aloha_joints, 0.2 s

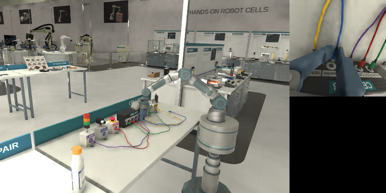R joints -23 49 76 12 49 26, 656 306 43, 5 19 -98, 18 97 19, 11. Torso joints 227. Base. Camera -21 1874 736, 37 -89 -27, -92 -40 4
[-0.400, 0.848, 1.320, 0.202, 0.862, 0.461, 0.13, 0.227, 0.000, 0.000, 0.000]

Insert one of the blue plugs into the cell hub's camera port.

[-0.393, 0.865, 1.284, 0.199, 0.878, 0.458, 0.07, 0.227, 0.000, 0.000, 0.000]
